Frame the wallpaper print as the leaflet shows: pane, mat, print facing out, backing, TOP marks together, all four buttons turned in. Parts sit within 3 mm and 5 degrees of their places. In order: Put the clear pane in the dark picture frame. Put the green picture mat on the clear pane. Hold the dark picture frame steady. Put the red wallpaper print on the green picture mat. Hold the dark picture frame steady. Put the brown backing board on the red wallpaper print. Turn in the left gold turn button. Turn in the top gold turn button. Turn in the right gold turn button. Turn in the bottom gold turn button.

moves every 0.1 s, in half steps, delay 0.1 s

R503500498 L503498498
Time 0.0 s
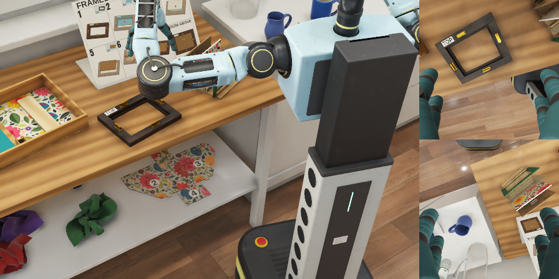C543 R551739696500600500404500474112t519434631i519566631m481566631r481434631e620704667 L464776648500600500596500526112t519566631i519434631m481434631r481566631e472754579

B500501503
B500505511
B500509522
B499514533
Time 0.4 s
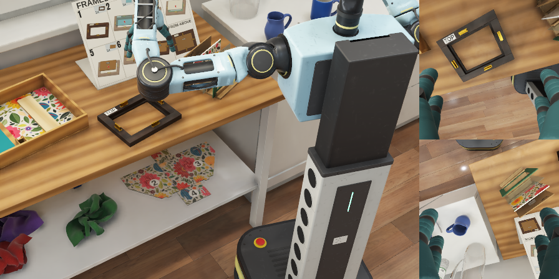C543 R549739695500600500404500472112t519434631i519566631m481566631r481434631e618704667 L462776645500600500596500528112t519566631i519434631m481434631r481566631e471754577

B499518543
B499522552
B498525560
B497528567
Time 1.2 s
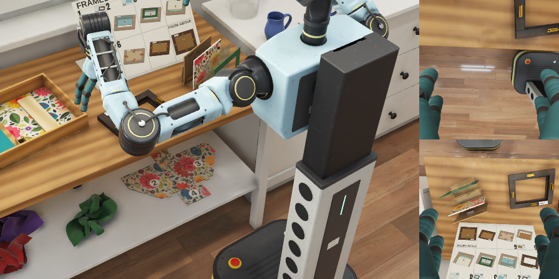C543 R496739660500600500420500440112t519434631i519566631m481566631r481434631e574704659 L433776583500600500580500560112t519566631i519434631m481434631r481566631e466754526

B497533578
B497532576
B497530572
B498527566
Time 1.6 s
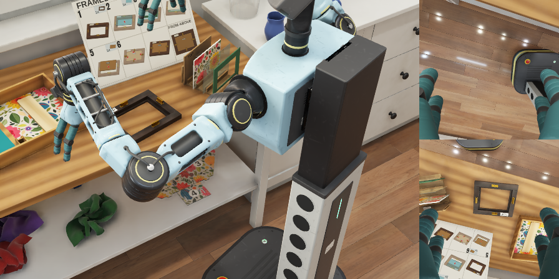C543 R471739628500600500437500423112t519434631i519566631m481566631r481434631e547703646 L428776538500600500563500577112t519566631i519434631m481434631r481566631e473754491

B498525559
B499522552
B499518543
B499513532
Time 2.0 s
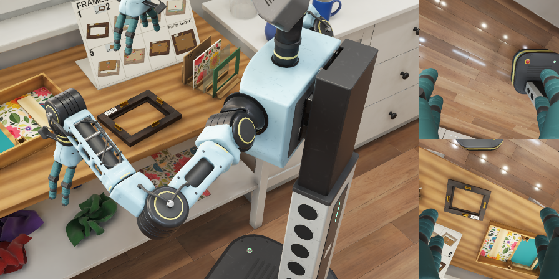C543 R457739602500600500451500413112t519434631i519566631m481566631r481434631e528703631 L430776506500600500549500587112t519566631i519434631m481434631r481566631e484754466

B499509521
B500504510
hold
hold
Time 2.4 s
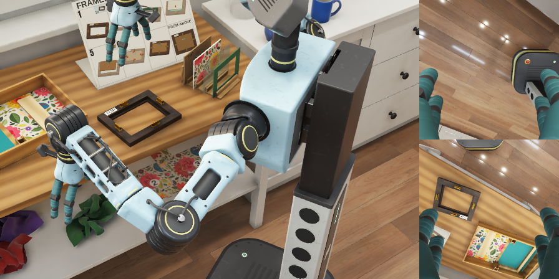C543 R454739593500600500456500410112t519434631i519566631m481566631r481434631e522703625 L432776496500600500544500590112t519566631i519434631m481434631r481566631e489754456

hold
hold
hold
R504500502
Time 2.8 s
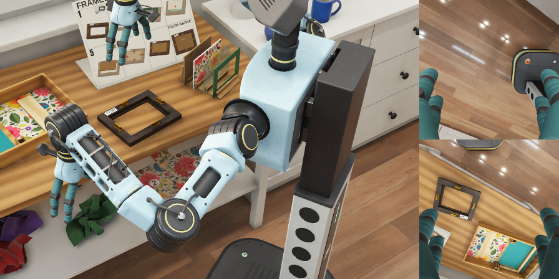C543 R454739594500600500456500410112t519434631i519566631m481566631r481434631e522704625 L432776496500600500544500590112t519566631i519434631m481434631r481566631e489754457

R505508516496504498500
R507520531493510493500e491514534
R511536547487520487500e487526562
R515552566482528483500e484538591
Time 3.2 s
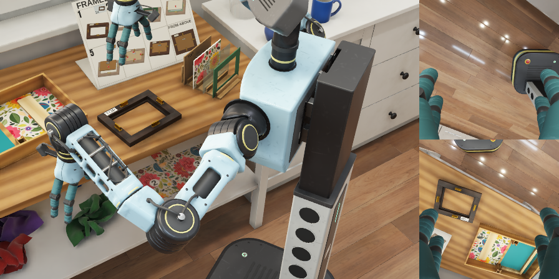C543 R455741596502600498453499412112t519434631i519566631m481566631r481434631e522704627 L432776496500600500544500590112t519566631i519434631m481434631r481566631e489754457

R520568584479534478500e490554615
R528582601476542477500e495574635
R537592616475550475500e509596650
R548600630478558476500e529618659
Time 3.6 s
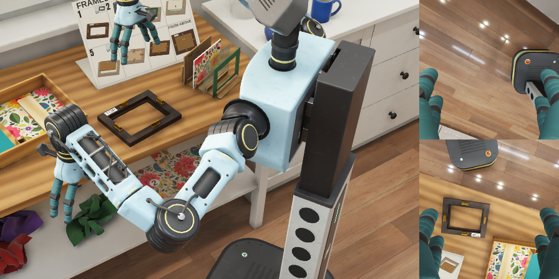C543 R458752609512598485436496423112t519434631i519566631m481566631r481434631e520711645 L432776496500600500544500590112t519566631i519434631m481434631r481566631e489754457

R559608643482568478500e552634659
R572612656487576482500e581642652
R586614663496584486500e612644637
R601612668504592488500e637634617
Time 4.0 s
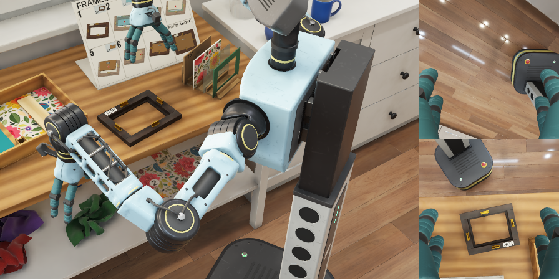C543 R466769631514594469412497452112t519434631i519566631m481566631r481434631e527731671 L432776496500600500544500590112t519566631i519434631m481434631r481566631e489754457

R614608667514596489500e657618593 Le498496501
R625596662521596489500e667596567
R632582651529592489500e670568545
R633566636536586489500e658540526
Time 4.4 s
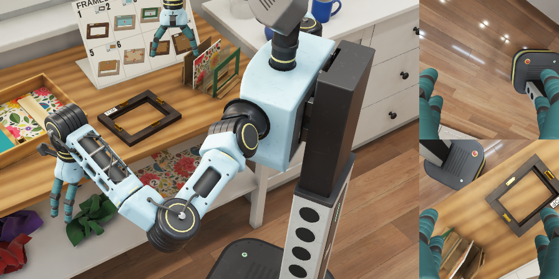C543 R484786658502596471400504503112t519434631i519566631m481566631r481434631e551751688 L432776496500600500544500590112t519566631i519434631m481434631r481566631e489754457

R626548619539576490500e641518511
R613532597537564491500e619502501
R593518574532550491500e589492496
R571510553526536493500e565490495
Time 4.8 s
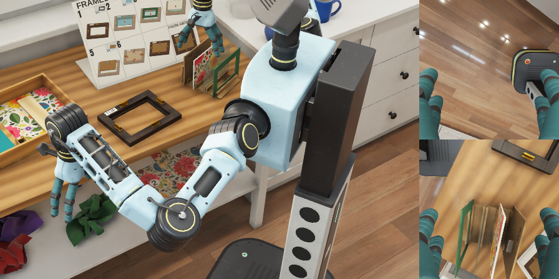C543 R503794677498599490410503544112t519434631i519566631m481566631r481434631e576756691 L432776496500600500544500590112t519566631i519434631m481434631r481566631e489754457

R545504531518522496500
R524500516
hold
hold
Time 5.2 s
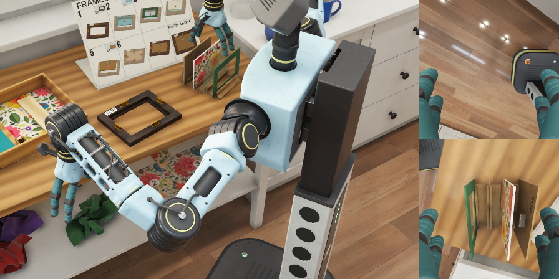C543 R510795683500600500417500556112t519434631i519566631m481566631r481434631e585754691 L432776496500600500544500590112t519566631i519434631m481434631r481566631e489754457

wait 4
R503500498
hold
hold
hold
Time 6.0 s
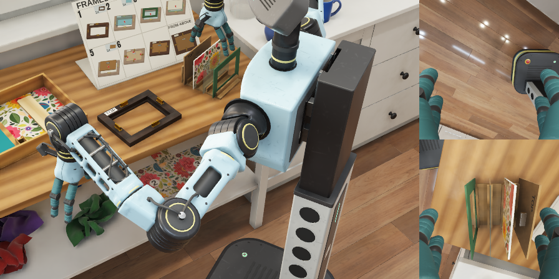C543 R510795682500600500417500556112t519434631i519566631m481566631r481434631e585754691 L432776496500600500544500590112t519566631i519434631m481434631r481566631e489754457

R503504501t500502500i500498500m500498500r500502500
R502508499t500512500i500488500m500488500r500512500
R502514499
R502516499t500511500i500489500m500489500r500511500
R500516500t500511499i500490499m500490499r500510499
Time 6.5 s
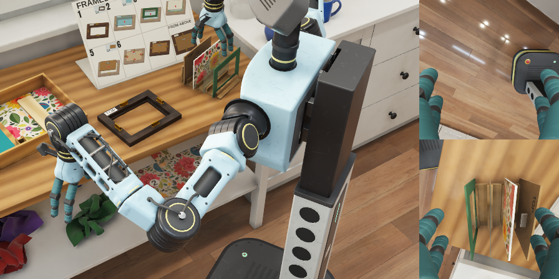C543 R510796682500600500417500556098t519443632i519557632m481557632r481443632e585754691 L432776496500600500544500590112t519566631i519434631m481434631r481566631e489754457

R500514500t500511500i500489500m500489500r500511500
R500514500t500511500i500489500m500489500r500511500
R499514498t500512500i500488500m500488500r500512500
R501516497t500512500i500489500m500489500r500511500
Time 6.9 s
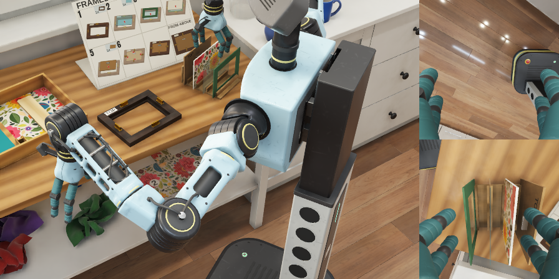C543 R510799682500600500417500556074t519456631i519546631m481546631r481454631e585755691 L432776496500600500544500590112t519566631i519434631m481434631r481566631e489754457

R501516497t500512500i500489500m500489500r500511500
R502516499t500512500i500488500m500488500r500512500
R500516500t500505500i500488500m500488500r500512500
R500514500t500505500i500495500m500495500r500505500
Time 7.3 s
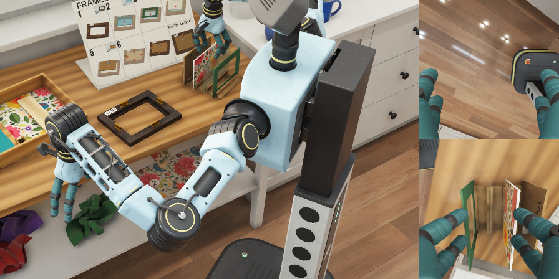C543 R510801682500600500417500556047t519470631i519533631m481533631r481467631e585755691 L432776496500600500544500590112t519566631i519434631m481434631r481566631e489754457

R500514500t500503500i500494500m500494500r500506500
R502510499t500508499i500491498m500491498r500509498
Rt500501499i500498499m500498499r500502499
Rt500499500i500499500m500499500r500501500
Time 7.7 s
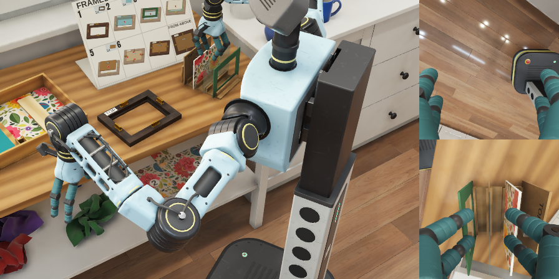C543 R509804682500600500417500556033t519476631i519525631m481525631r481475631e585756690 L432776496500600500544500590112t519566631i519434631m481434631r481566631e489754457

Rt500498500
hold
hold
R502520499500502500500t500504500i500495500m500495500r500505500
R502538499
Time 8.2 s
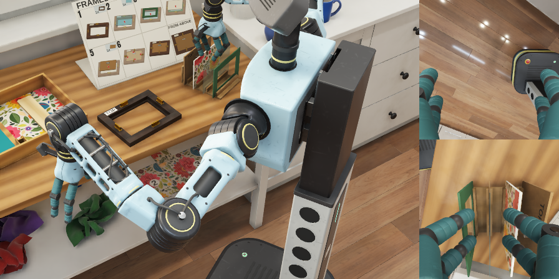C543 R509804682500600500417500556032t519476631i519524631m481524631r481476631e585756690 L432776496500600500544500590112t519566631i519434631m481434631r481566631e489754457

R502544499t500504501i500495500m500495500r500505500
R501538502498500501500t500504500i500495500m500495500r500505500
R503526501t500505500i500495500m500495500r500505500
R503514501t500505500i500495500m500495500r500505500
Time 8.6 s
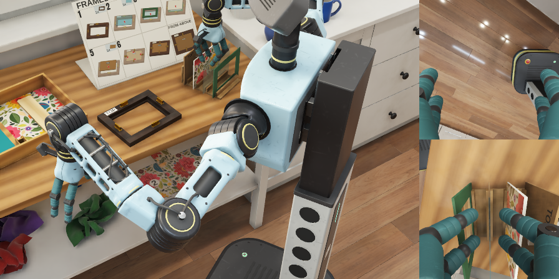C543 R509810682500600500417500556022t519481631i519519631m481519631r481481631e585757690 L432776496500600500544500590112t519566631i519434631m481434631r481566631e489754457

R502506499500500500500t500505500i500495500m500495500r500505500
Rt500505500i500495500m500495500r500505500
Rt500505500i500495500m500495500r500505500
Rt500505500i500495500m500495500r500505500
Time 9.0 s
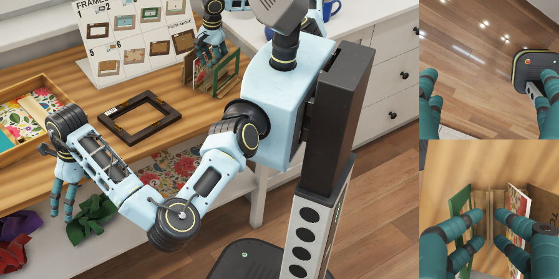C543 R509812682500600499417500556010t519487631i519513631m481513631r481487631e585757690 L432776496500600500544500590112t519566631i519434631m481434631r481566631e489754457

Rt500505500i500495500m500495500r500505500
Rt500505500i500495500m500495500r500505500
Rt500501499i500498499m500498499r500502499
Rt500506497i500490495m500490495r500510495
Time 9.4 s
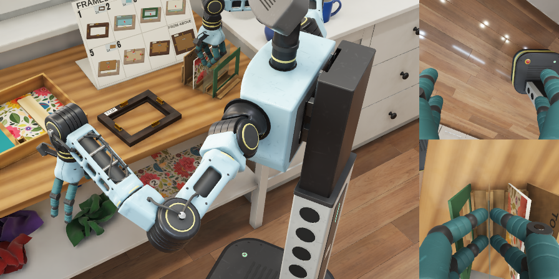C543 R509812682500600500417500556000t519492631i519508631m481508631r481492631e585757690 L432776496500600500544500590112t519566631i519434631m481434631r481566631e489754457

Rt500512493i500481489m500481489r500519489
R503496501t500516491i500476485m500476485r500524485
R503474501t500515492i500477486m500477486r500523486
R502448499t500514493i500478487
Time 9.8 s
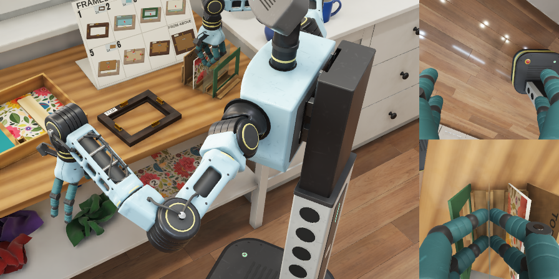C543 R509812682500600499417500556000t519494630i519506630m481506630r481494630e585757690 L432776496500600500544500590112t519566631i519434631m481434631r481566631e489754457

R499420494r500522487
R489404483
R471410457
R453428428
